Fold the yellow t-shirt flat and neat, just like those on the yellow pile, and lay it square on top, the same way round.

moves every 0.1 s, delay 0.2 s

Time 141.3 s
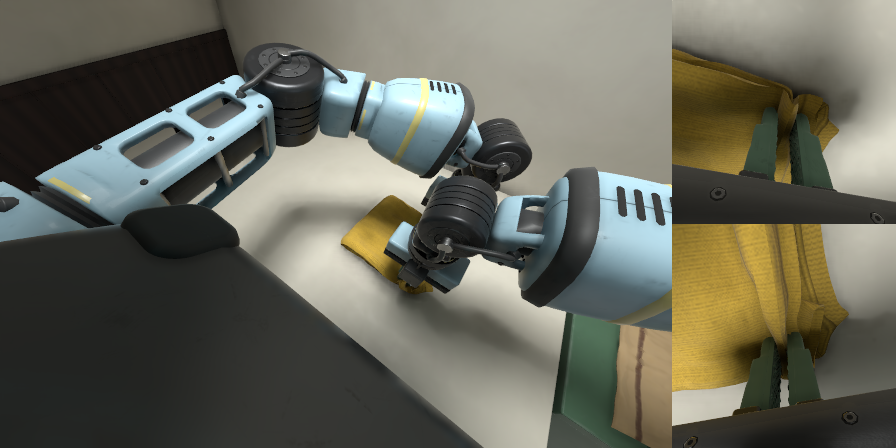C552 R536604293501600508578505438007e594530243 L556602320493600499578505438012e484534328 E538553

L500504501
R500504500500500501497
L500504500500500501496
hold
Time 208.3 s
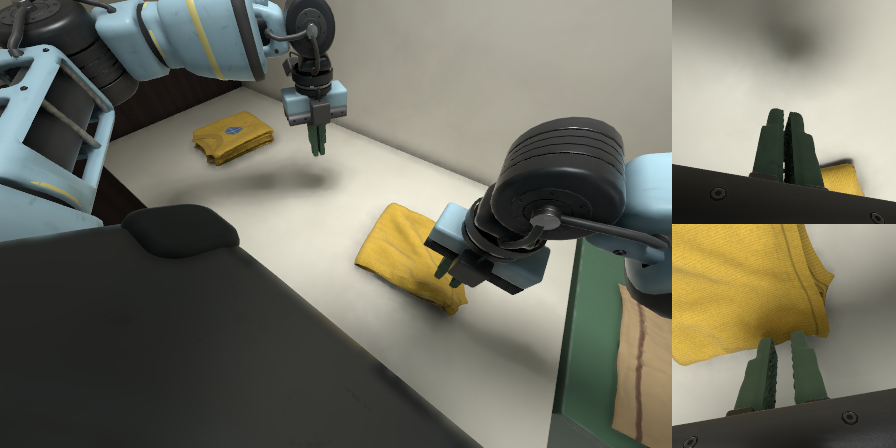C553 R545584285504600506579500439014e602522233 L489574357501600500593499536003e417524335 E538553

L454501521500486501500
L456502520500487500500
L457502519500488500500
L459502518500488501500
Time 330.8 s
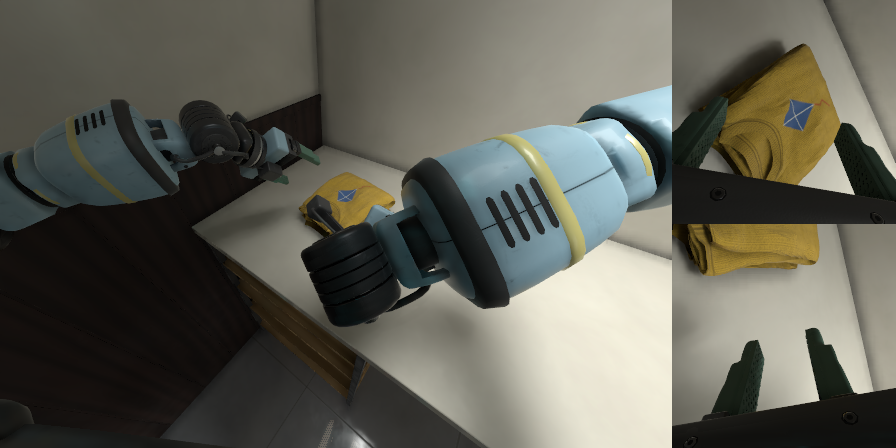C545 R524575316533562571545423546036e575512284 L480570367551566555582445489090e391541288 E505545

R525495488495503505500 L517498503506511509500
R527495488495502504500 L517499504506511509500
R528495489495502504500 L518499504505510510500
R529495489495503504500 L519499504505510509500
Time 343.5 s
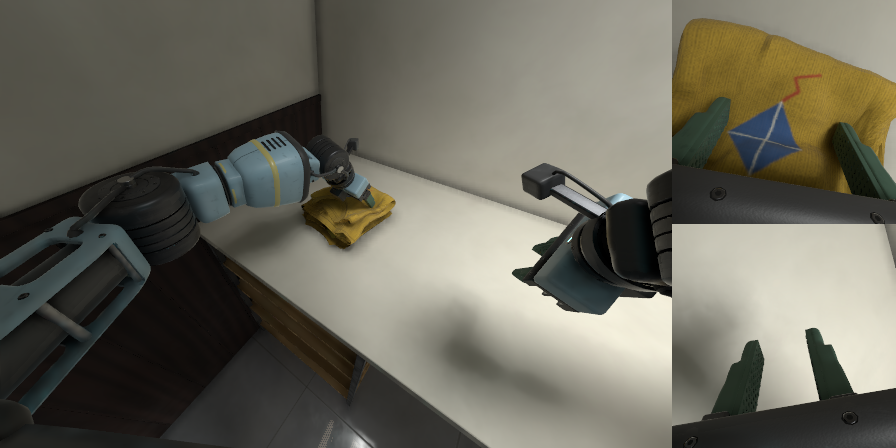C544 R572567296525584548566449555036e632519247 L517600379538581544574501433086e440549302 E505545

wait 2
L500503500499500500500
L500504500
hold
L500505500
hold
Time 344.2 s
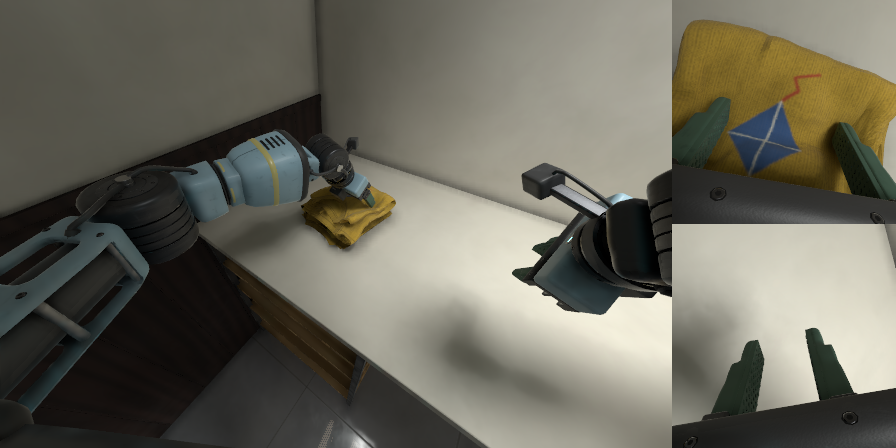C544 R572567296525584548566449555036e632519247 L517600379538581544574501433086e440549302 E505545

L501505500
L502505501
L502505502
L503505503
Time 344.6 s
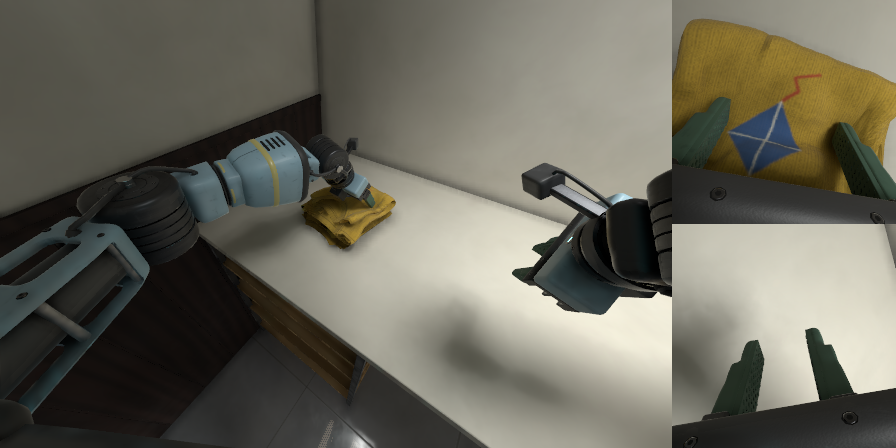C544 R572567296525584548566449555036e632519247 L517600379539581544574501433086e440549302 E505545

L503505503
L503505503
L503505503
L503505503
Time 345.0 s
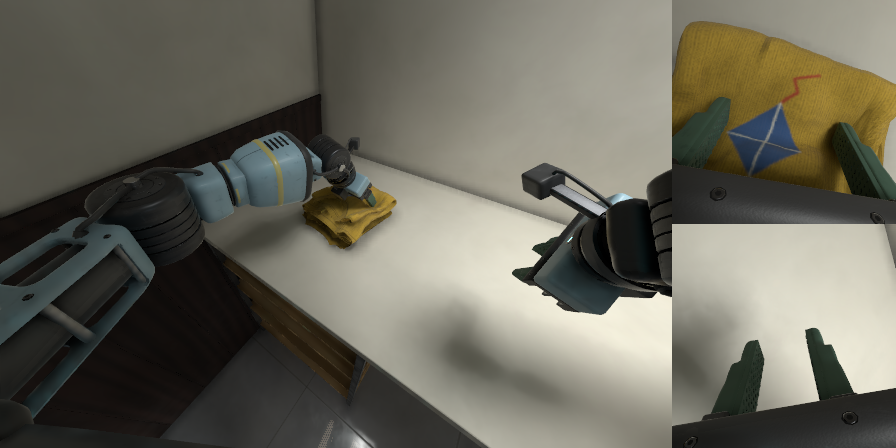C544 R572567296525584548566449555036e632519247 L518600380538581544574501433086e442549302 E505545

hold
hold
hold
hold
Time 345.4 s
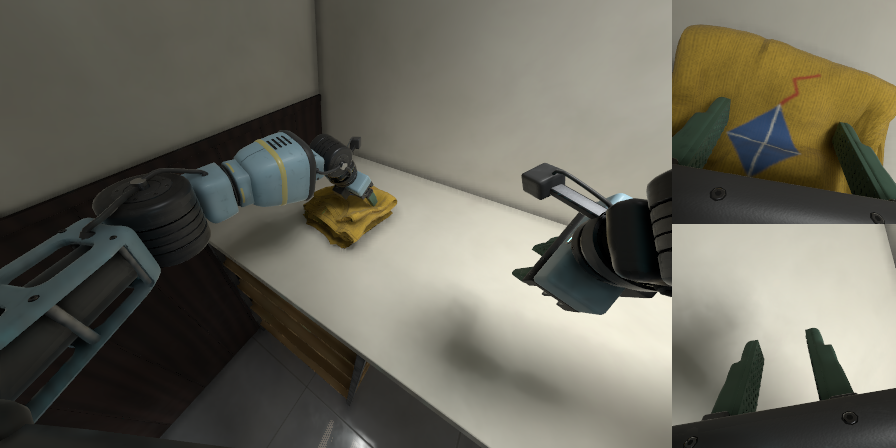C544 R572567296525584548566449555036e632519247 L518600381538581543574501433086e444549301 E505545

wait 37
L501505501
L502505502
L503505503
hold
L502506502
L502506503
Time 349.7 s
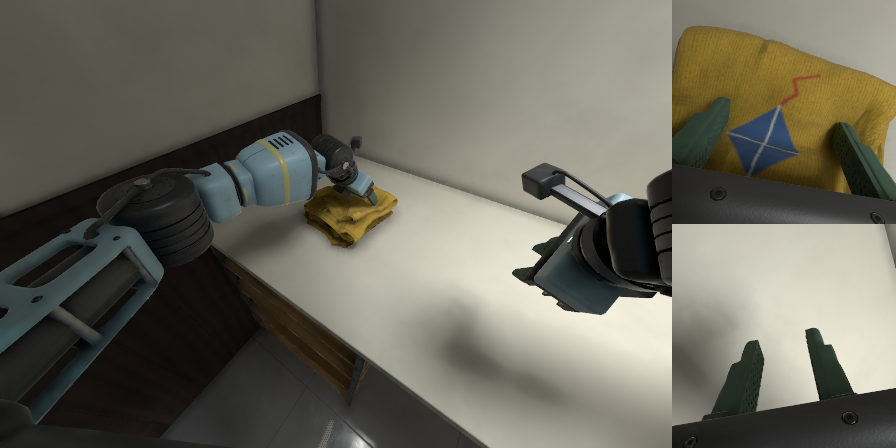C544 R572567296525584548566449555036e632519247 L519600381538581543574501433086e445550301 E505545

L503505503
L503505502
hold
hold
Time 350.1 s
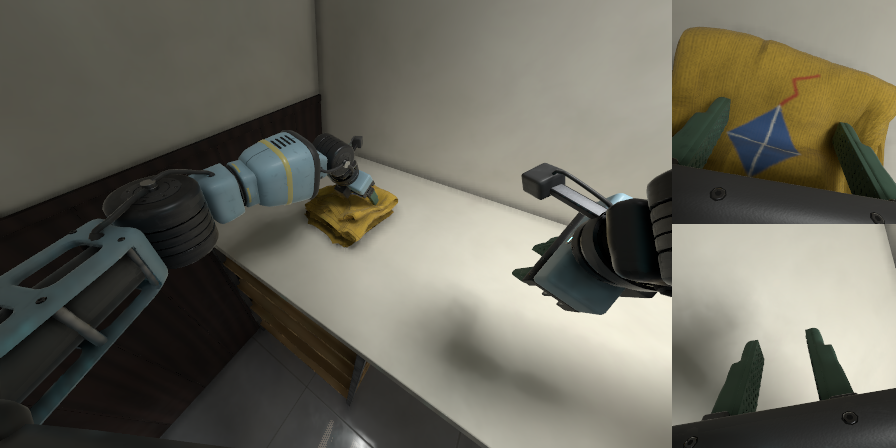C544 R572567296525584548566449555036e632519247 L520600382538581543574501433086e447550301 E505545

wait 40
L502505502
L503506503
L503506504
L504505504
L504506505
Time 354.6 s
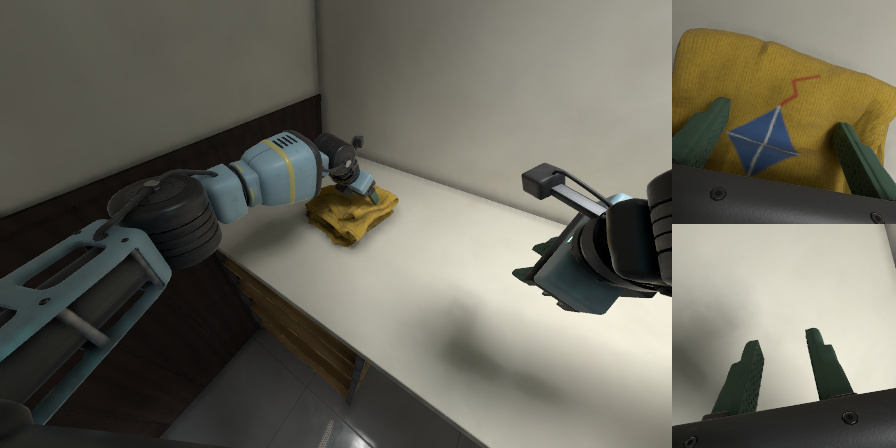C544 R572567296525584548566449555036e632519247 L520600383538581543574501433086e449550301 E505545

L504506505
L504505504
L503505504
L503506505
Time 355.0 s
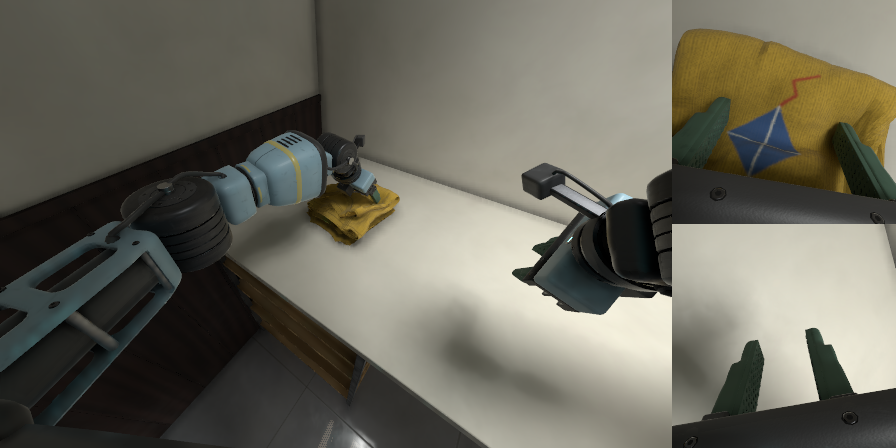C544 R572567296525584548566449555036e632519247 L521600384539581543574501433086e453550300 E505545

L504506505
L504505504
L503505503
L502506503
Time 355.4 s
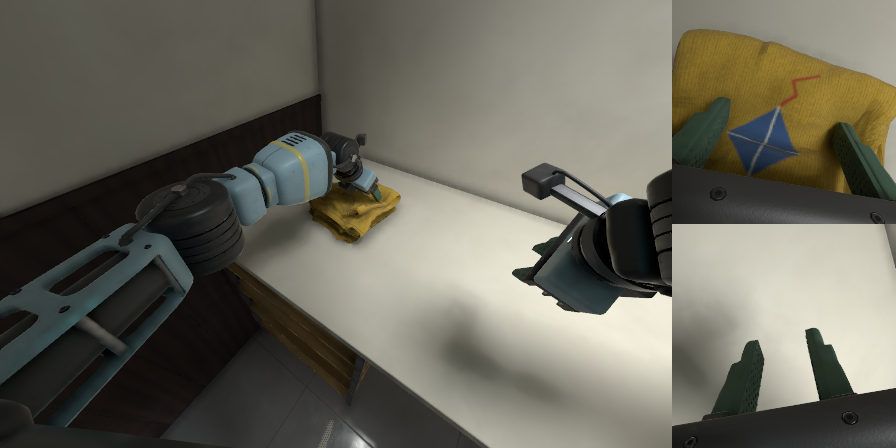C544 R572567296525584548566449555036e632519247 L522600386539581543574500433086e458550299 E505545

L502506503
hold
L501505501
L499505500
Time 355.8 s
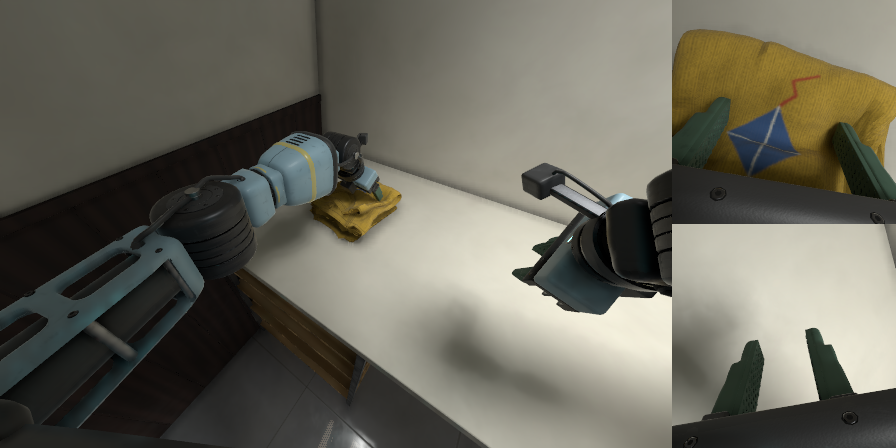C544 R572567296525584548566449555036e632519247 L523600387538582543574500433086e462550298 E505545

L499505499
L498505498
L498504497
L498504498
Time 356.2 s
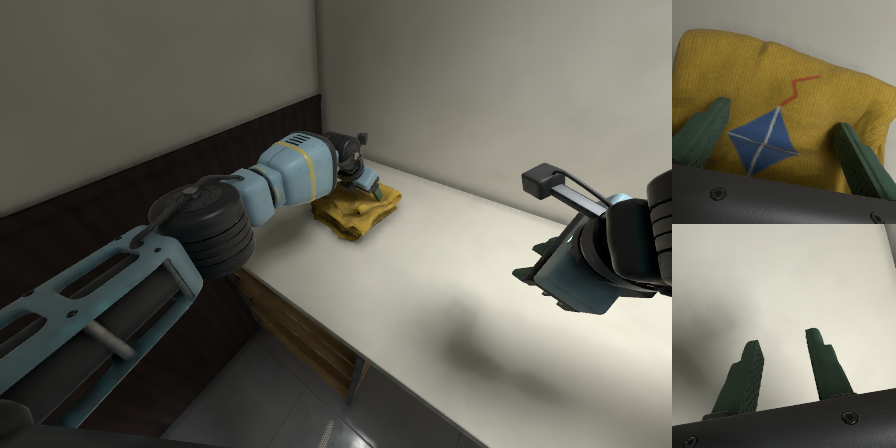C544 R572567296525584548566449555036e632519247 L523600387539581543574500433086e461550298 E505545

hold
hold
L500505500
hold
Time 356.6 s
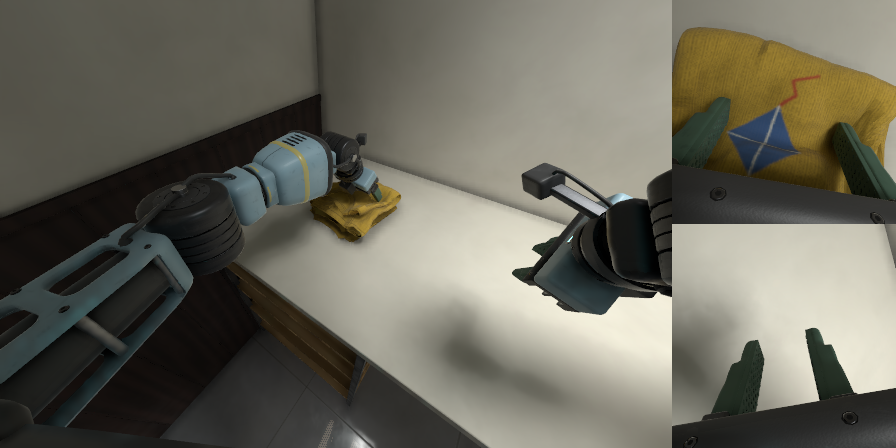C544 R572567296525584548566449555036e632519247 L522600386539581544574501433086e457550299 E505545

L499505499
L498505498
L498504498
L498504498
L498503498
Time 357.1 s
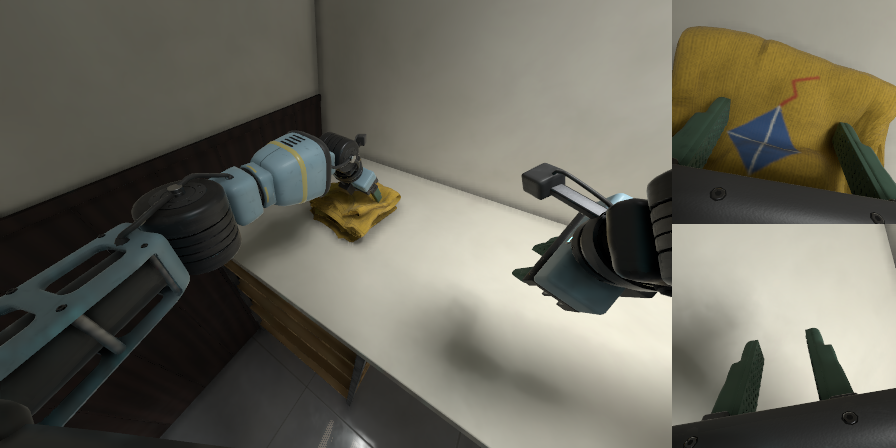C544 R572567296525584548566449555036e632519247 L522600385539581544574500433086e456550300 E505545

L498502499
L499500499
L499497500
L499493500
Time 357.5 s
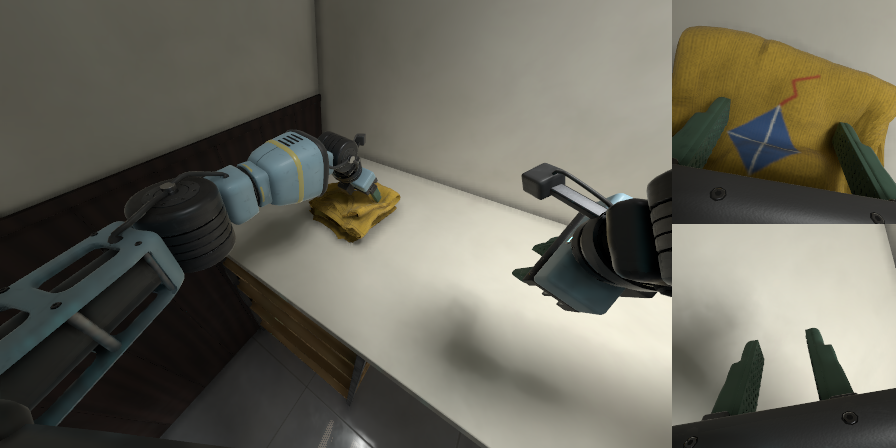C544 R572567296525584548566449555036e632519247 L521600385539581544574501433086e453550300 E505545

L499491500
L500493500
L500497500
hold
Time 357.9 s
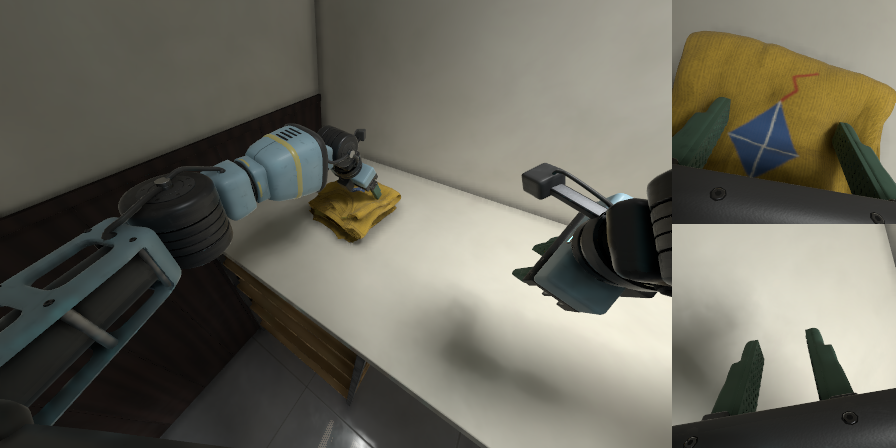C545 R572567296525584548566449555036e632519247 L521597385538582543574500433086e453548300 E505545

hold
hold
L500495500500500500522
L500489500
L499485500
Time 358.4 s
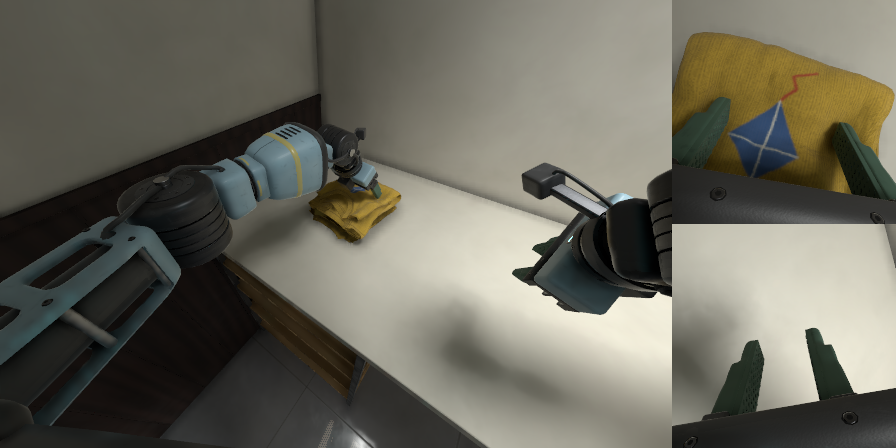C545 R572567296525584548566449555036e632519247 L521596385538582543574500433087e453548300 E505545

L498485499499500501500
L497484497498500502500
L495482494496500503500
L489482488493500506500
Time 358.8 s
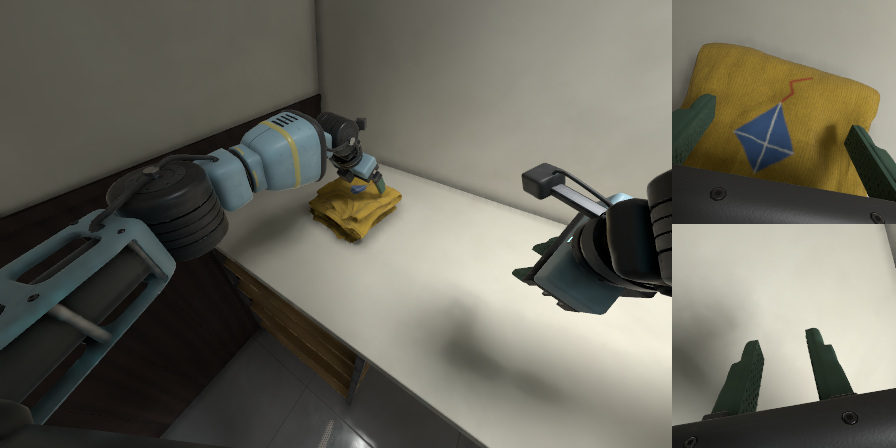C545 R572567296525584548566449555036e632519247 L521590384538582542574500433108e452545300 E505545

L484482483492500508500
L480487479491500508500
L478492477490500509500
L477495477490500509500
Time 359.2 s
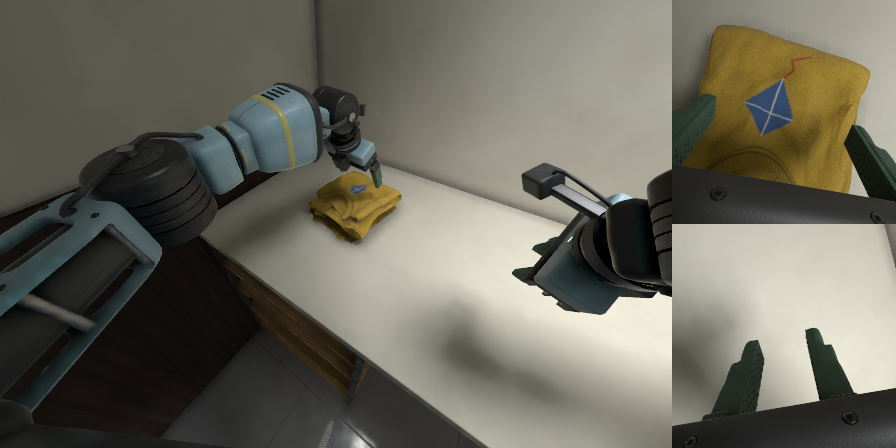C545 R572567296525584548566449555036e632519247 L515582378530589534574501433108e450539301 E505545

L478497477490500509500
L479499478491500508500
L482500481493500506500
L489500489496500503500
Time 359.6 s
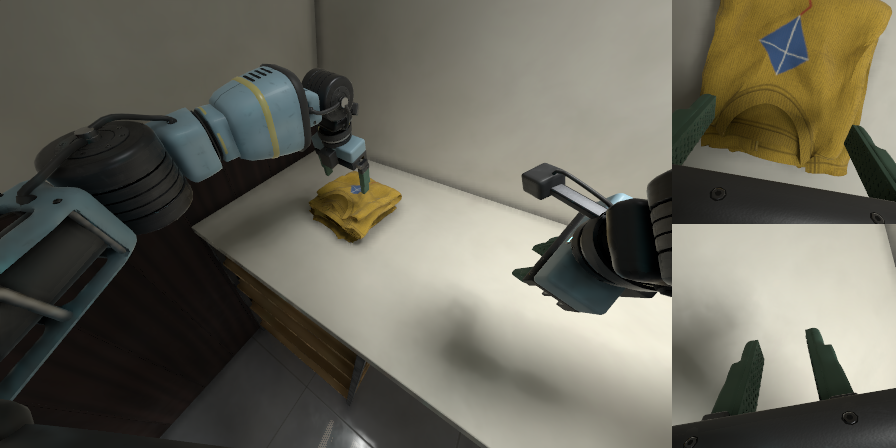C545 R572567296525584548566449555036e632519247 L506580368518596520575501433108e444534301 E505545

hold
hold
hold
hold
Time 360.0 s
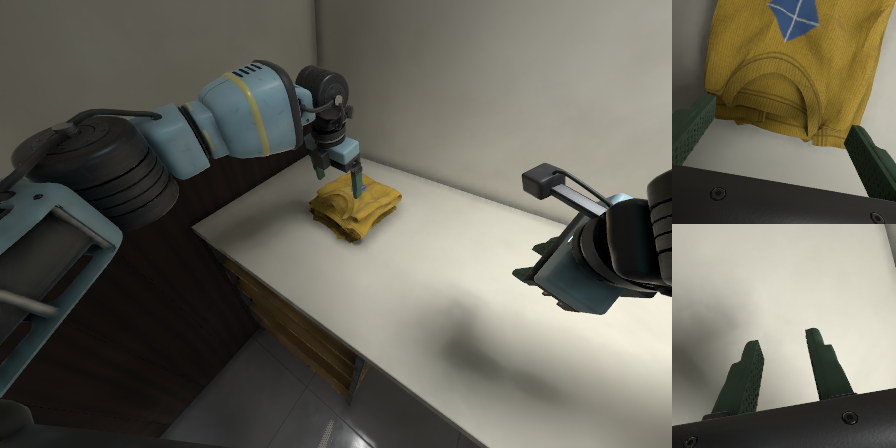C545 R572567296525584548566449555036e632519247 L502580364514598516575500433108e440533301 E505545

L501505501500501500500
L501509503500503500500
L502512504500503500500
L502514504500503500500
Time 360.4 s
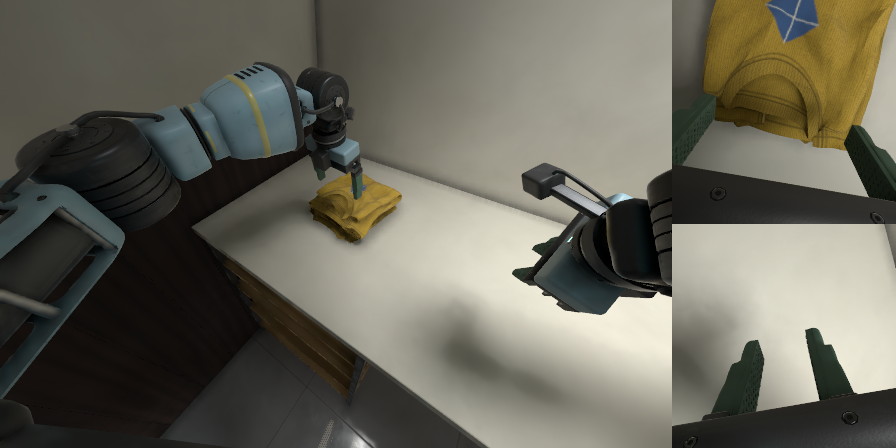C544 R572567296525584548566449555036e632519247 L502581364514598515574500432108e440533302 E505545

L502515504500504500500
L501515504500504500500
L501515502500503500500
L501514501500502500500
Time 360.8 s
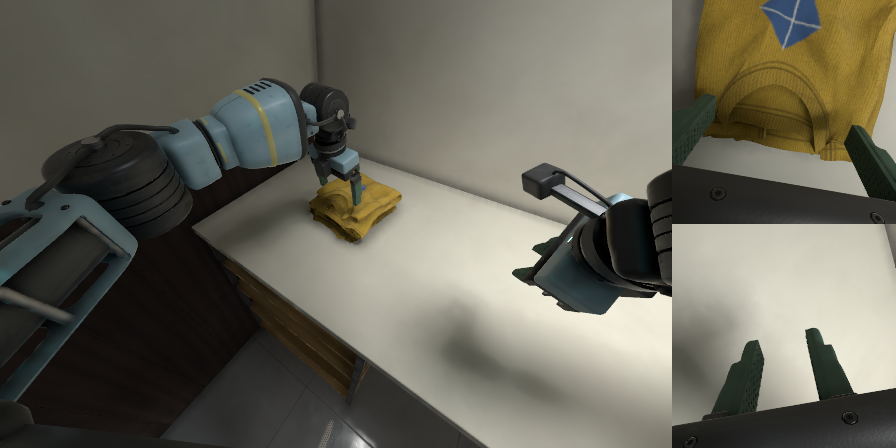C545 R572567296525584548566449555036e632519247 L503587366515598514570500428108e442537302 E505545

L501513500
L501513500500501500500
L500511500
L500509500
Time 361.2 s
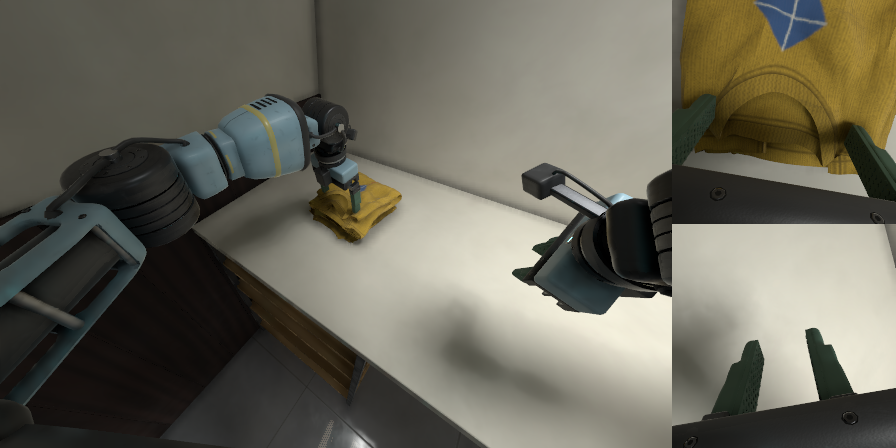C545 R572567296525584548566449555036e632519247 L503593367515598514568500427108e443540302 E505545

L500508500
L500506500
L500504500
hold
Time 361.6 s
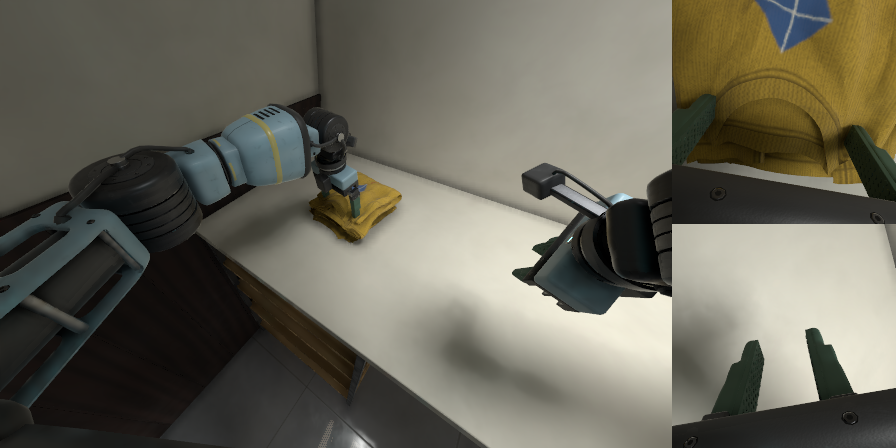C545 R572567296525584548566449555036e632519247 L503597367515598514568500426108e444542302 E505545

hold
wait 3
L499500499500499500500
L499500498
L499500498500499500500
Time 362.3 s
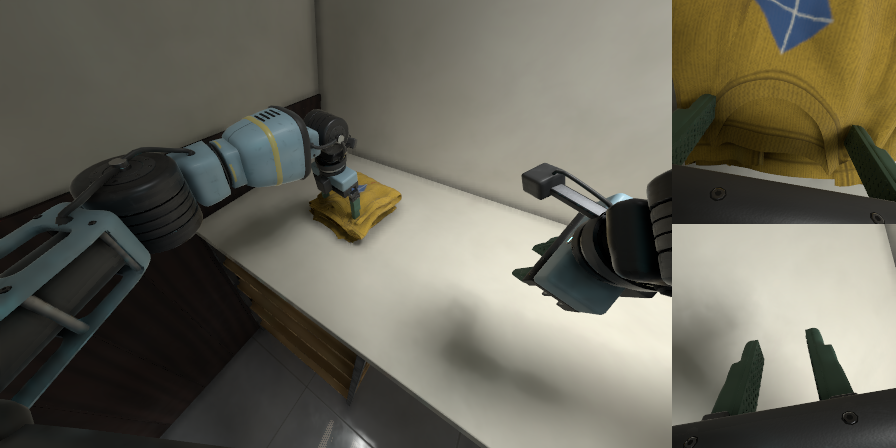C545 R572567296525584548566449555036e632519247 L503598367515598514568500426108e444543302 E505545

L499500498
L498500497500499500500
L498500497499498500500
L499500497
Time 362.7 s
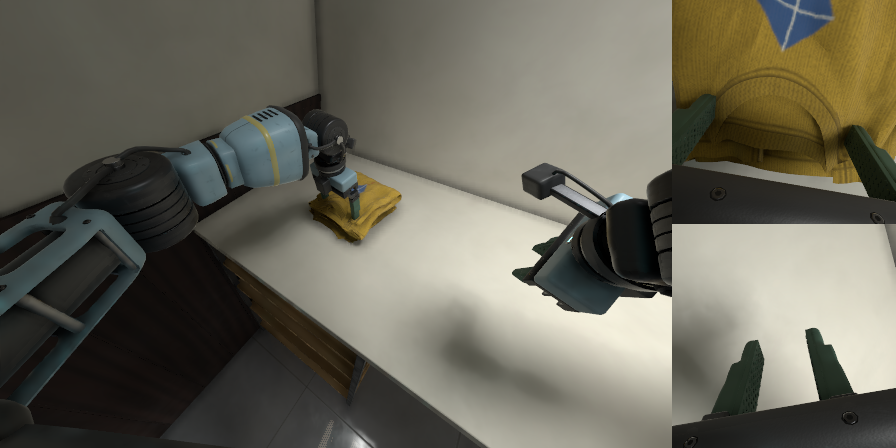C545 R572567296525584548566449555036e632519247 L503598366515598514569500427108e442543302 E505545

L500500497500499500500
hold
hold
hold
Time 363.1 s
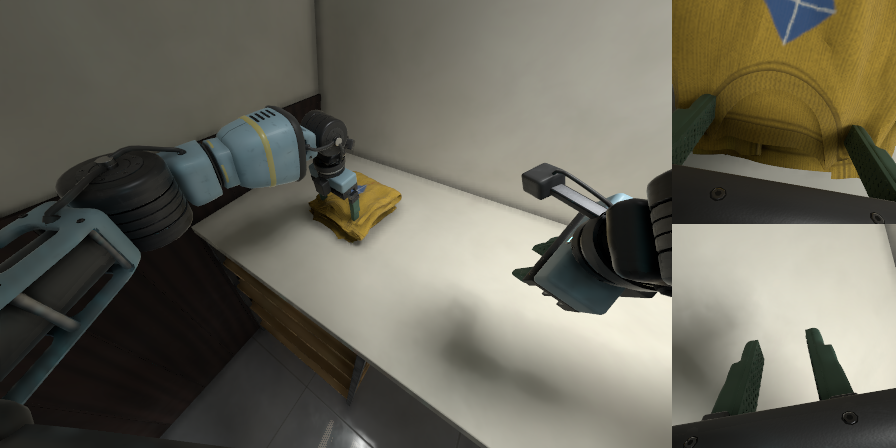C545 R572567296525584548566449555036e632519247 L502597364514598514570500429108e440542302 E505545

hold
L500502500
hold
L499502499
L499502498
L499502498500499500500
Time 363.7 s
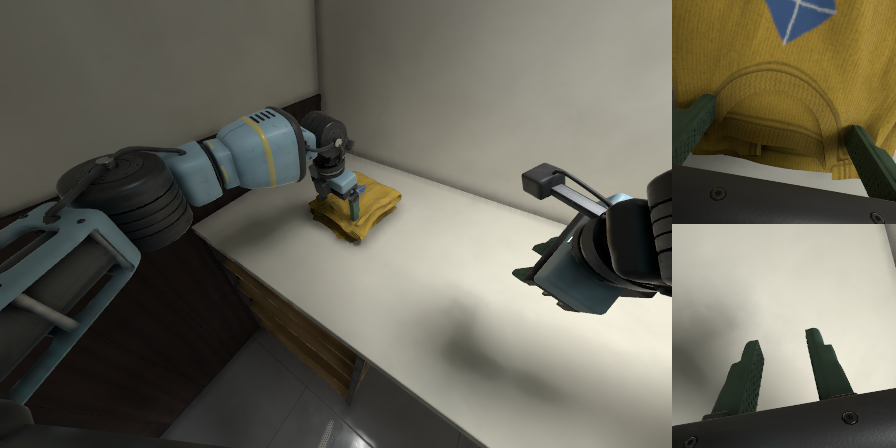C545 R572567296525584548566449555036e632519247 L502598365514598514570500429108e440543302 E505545

L499501497
L498501497500499500500
L498500497500498500500
L498500497
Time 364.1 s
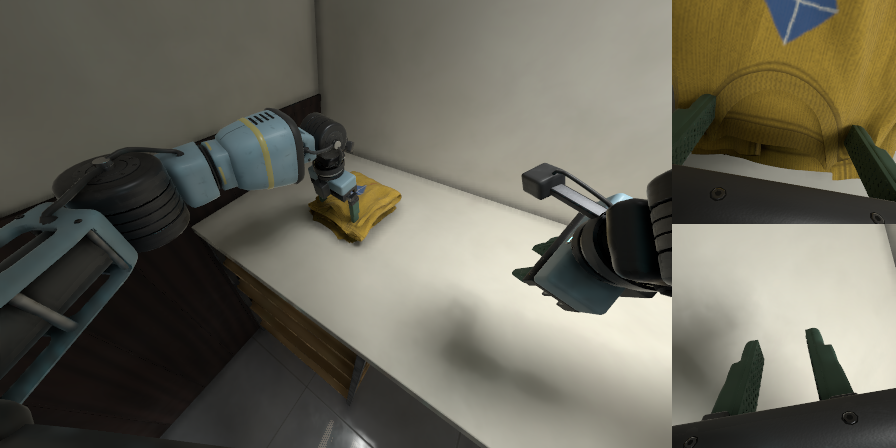C545 R572567296525584548566449555036e632519247 L502598364514598515571500430108e439543302 E505545

L498501497500499500500
L499501498
hold
hold
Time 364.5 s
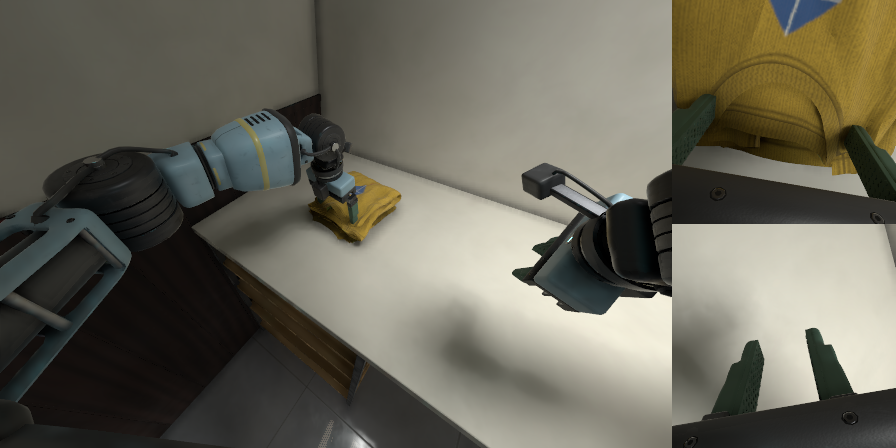C545 R572567296525584548566449555036e632519247 L501598362514598515572500431108e436543302 E505545

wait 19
L500500500
hold
hold
L500499500
hold
L500499501
L500499501
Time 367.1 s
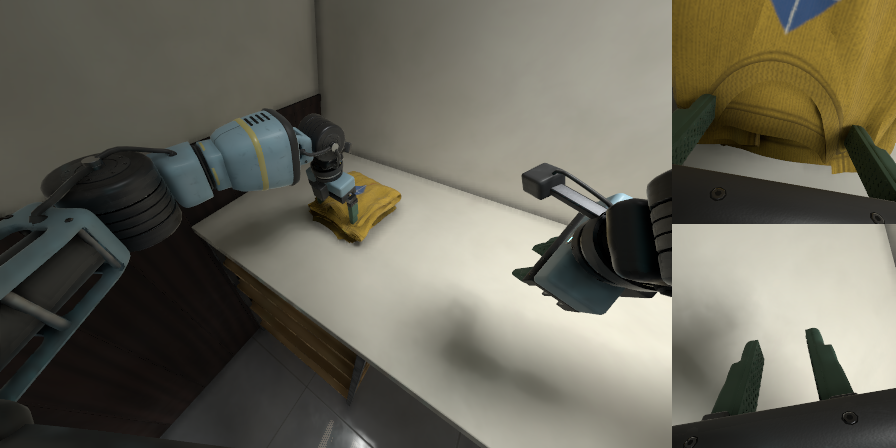C545 R572567296525584548566449555036e632519247 L501598362514598515572500431108e436543302 E505545

L501498500
L501497500
L500497500
L500497501
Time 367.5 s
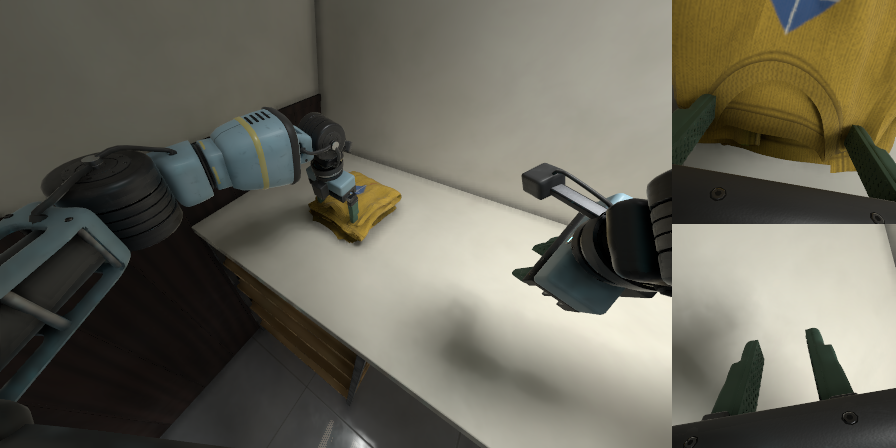C545 R572567296525584548566449555036e632519247 L501597362514598515572500431108e437542302 E505545

L500496501
L500494500
L500493500
L500492500
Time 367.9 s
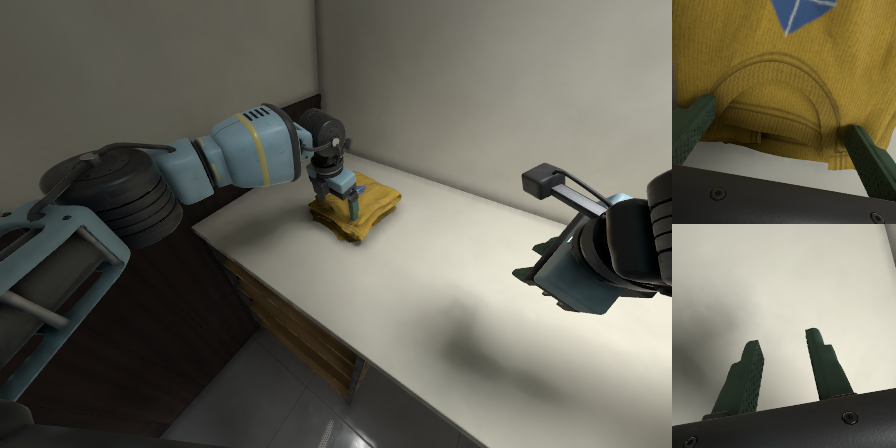C545 R572567296525584548566449555036e632519247 L501596363514598515572500431108e437542302 E505545

L501490501
L501489501
L501488501
L501487501501499498500
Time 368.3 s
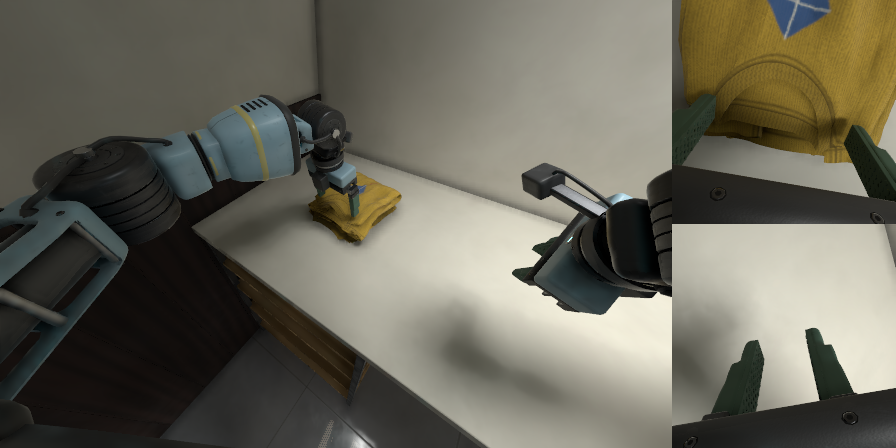C545 R572567296525584548566449555036e632519247 L501592363514598515573500431108e437540302 E505545

L503486502503499497500
L504484504503499497500
L505482505503499497500
L505482505503499497500
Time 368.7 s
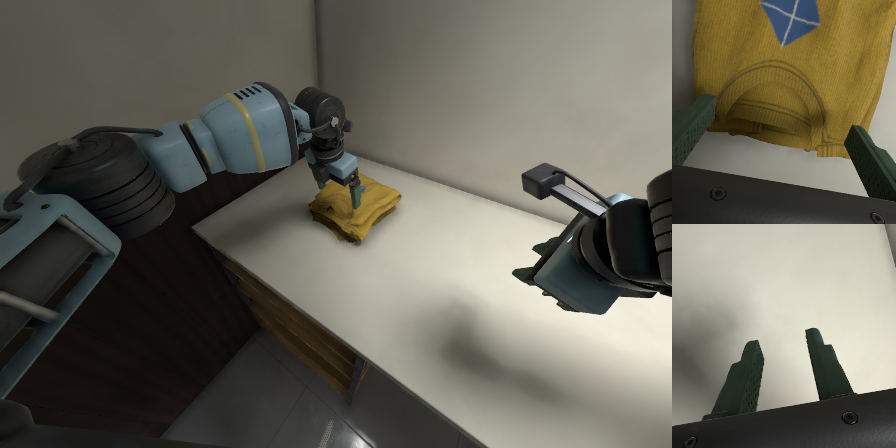C545 R572567296525584548566449555036e632519247 L502586363517597518573500432108e436537302 E505545

L505482505503500498500
L506482505502500498500
L506483505502499498500
L505485505502499498500
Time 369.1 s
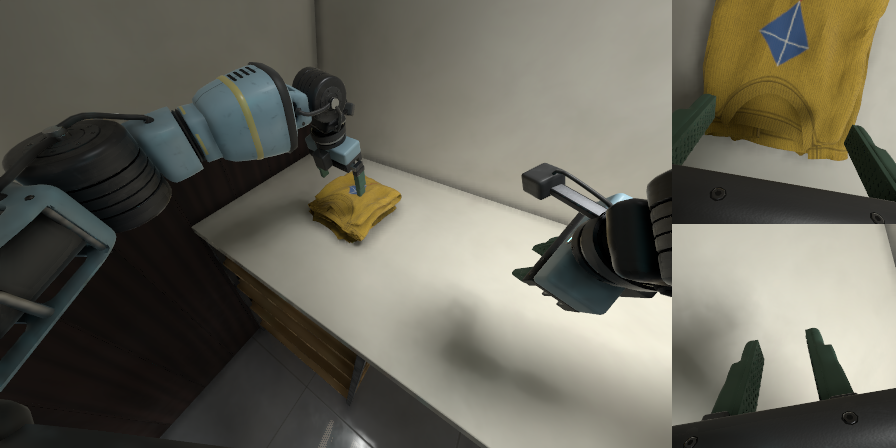C545 R572567296525584548566449555036e632519247 L504578366520595522574500432108e437534302 E505545

L504486504502500498500
L503492502501500499500
hold
hold
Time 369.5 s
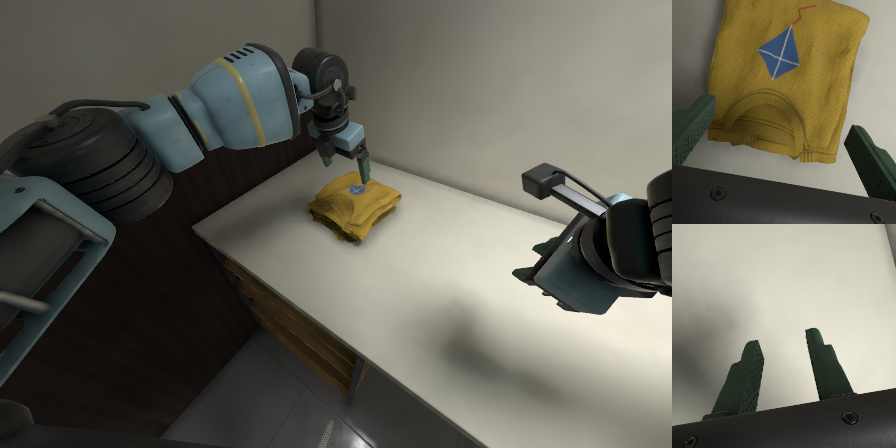C545 R572567296525584548566449555036e632519247 L506571367523594525574500433108e439531301 E505545

hold
hold
L499500499499497497492
L498500499499495494500
L498501499499494493492
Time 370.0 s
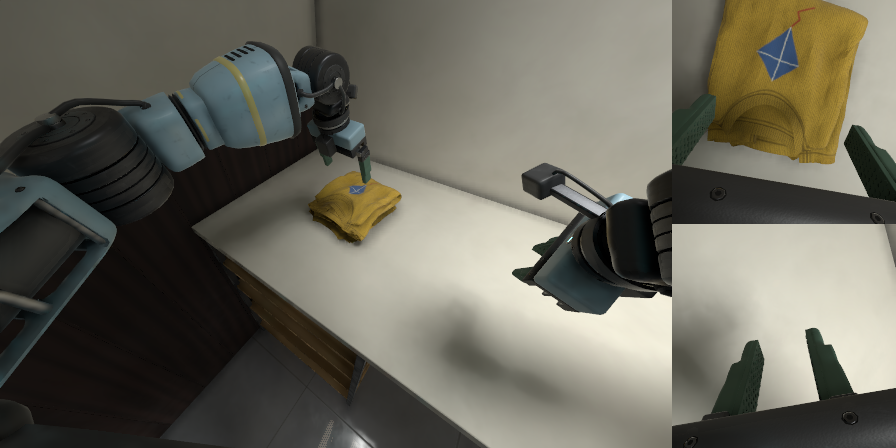C545 R572567296525584548566449555036e632519247 L507571367523594525575499434107e439531301 E505545

L498502498498493492500
L498502498498492492492
L497502498498491491500
L497502498497491491492
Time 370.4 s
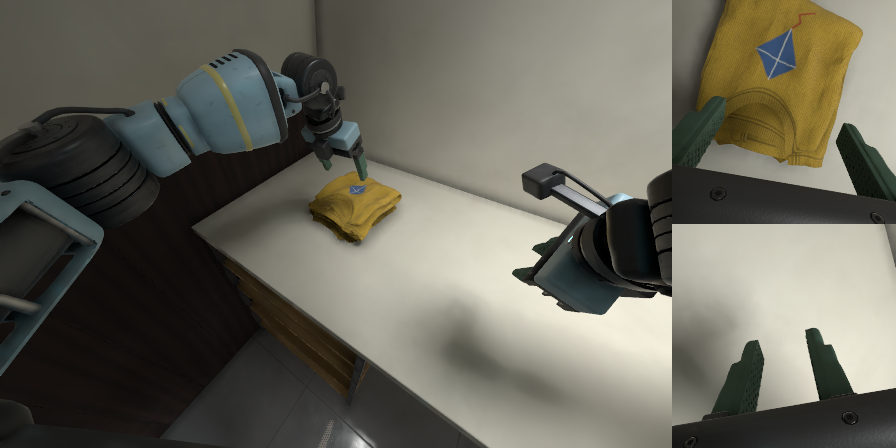C545 R572567296525584548566449555036e632519247 L506572367531592525581489442086e433533301 E505545

L497503498497491490500e482503498
L498503498498491490492
L497504498498490490500
L497505498497490489492
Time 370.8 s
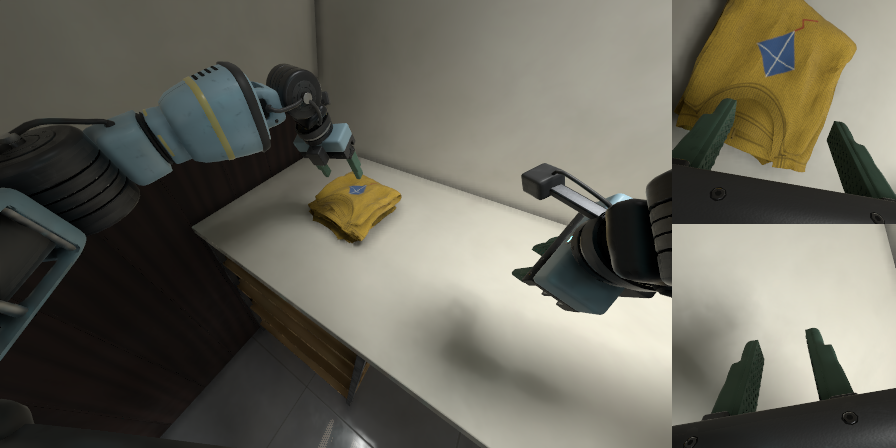C545 R572568296525584548566449555036e632519247 L504573366540587527585475454070e426535301 E505545

L497505497497490488500
L497505497497490489492
L497505498497490489500
L497505498497489488492
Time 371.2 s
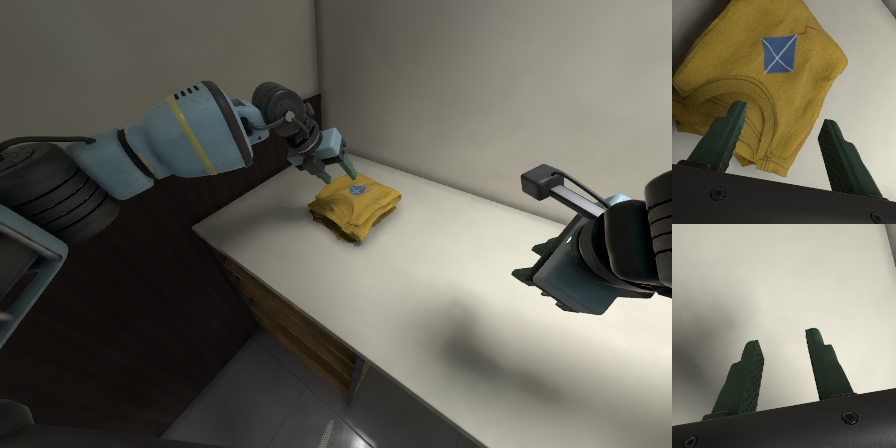C545 R572568296525584548566450555036e632519247 L503575365550581531586459469054e417539300 E505545

L497506497497489488500
L497506497497489488492
L497506498497489489500
L497507498497489489492
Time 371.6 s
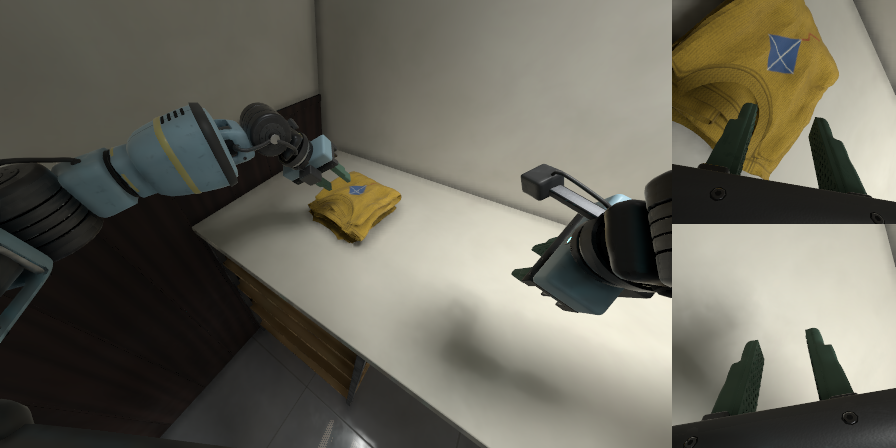C545 R572568296525584548566449555036e632519247 L502578364558572537581443485038e410544298 E505545

L498507497497489488500
L497508497498489488493
L497507498498490489500
L497507498497490489500
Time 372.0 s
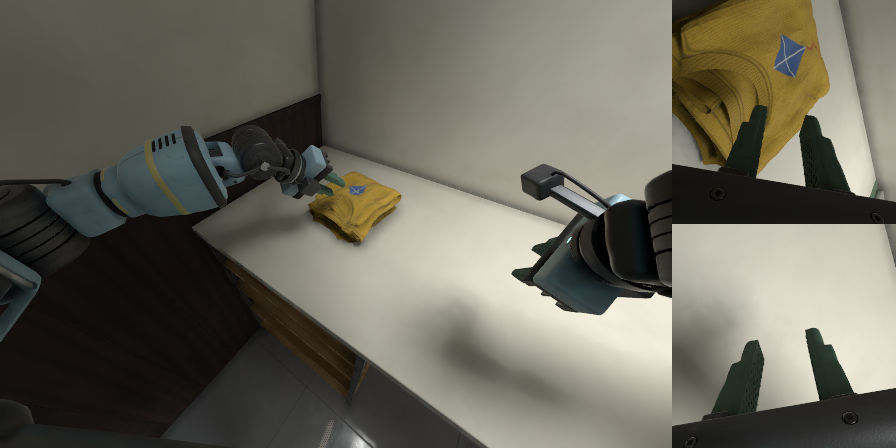C545 R572568296525584548566449555036e632519247 L501581363564563544570429500023e404549295 E505545

L497508498497490489500
L498508498498491490500
L498507499498491490500
L497507499497491490500
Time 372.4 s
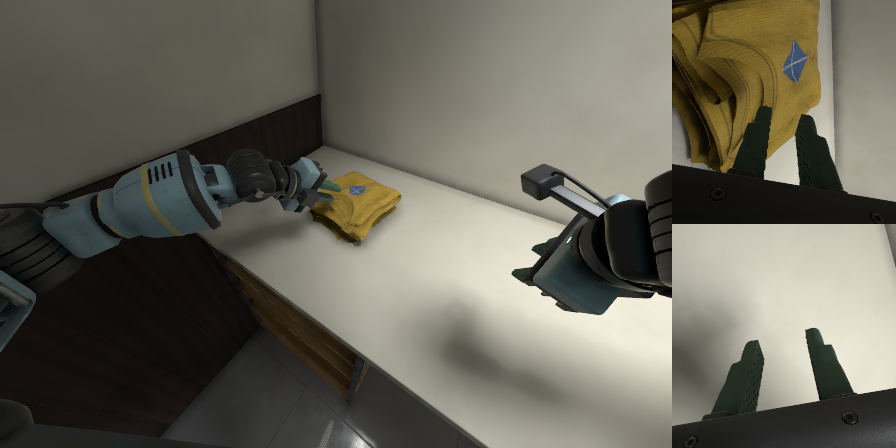C545 R572568296525584548566449555036e632519247 L499584362566554552557419513022e399556292 E505545

L498508498497491491500
L498507498498491492500e498518494
L498507499498492492500e498518493
L499507499499493492500e500519493
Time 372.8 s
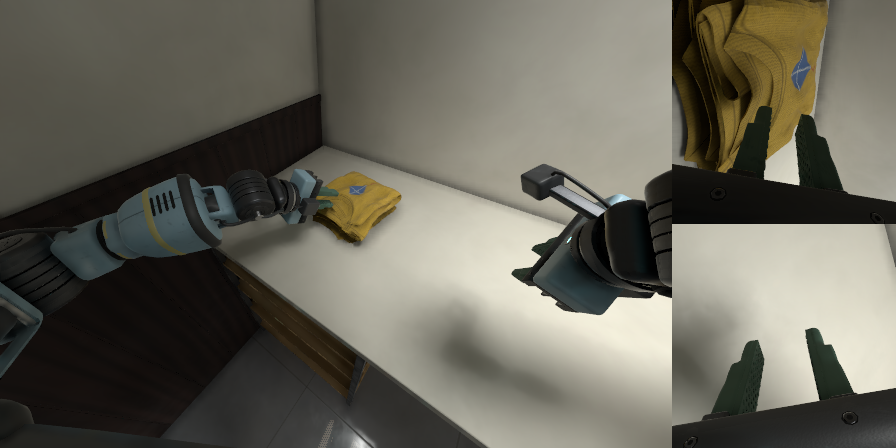C545 R572568296525584548566449555036e632519247 L498588361565547559542412523022e397564288 E505545

L500506500499494493500
L500507500499496496500
L500506500499498498500
L500506500
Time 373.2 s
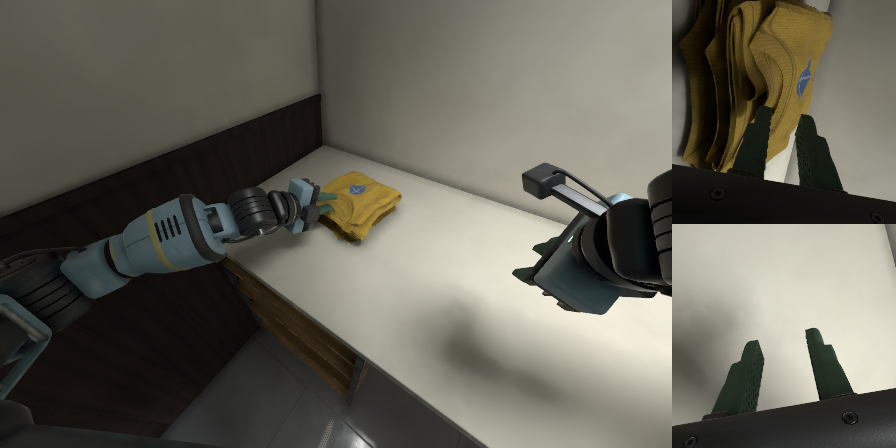C545 R572567296525584548566449555036e632519247 L498590361564541565530409528022e397571286 E505545

L500505500
L500504500
L500501500
hold
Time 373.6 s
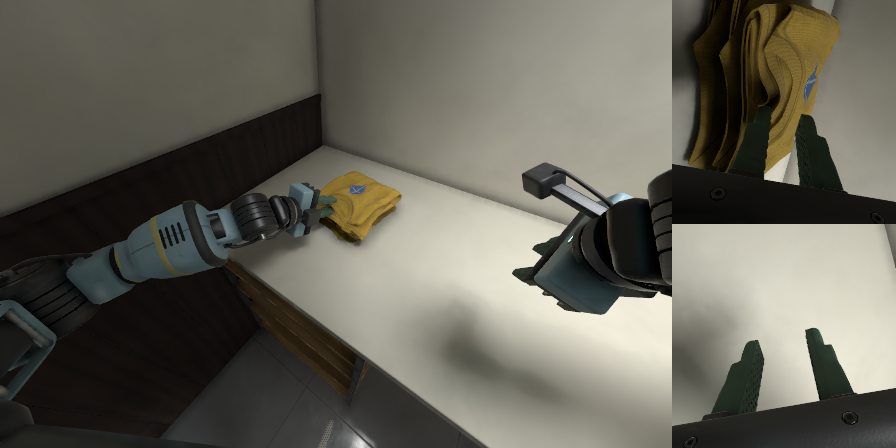C545 R572567296525584548566449555036e632519247 L498593361564541565528409529022e397574285 E505545

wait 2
L500502500
L500504500
L501505500
L501504500
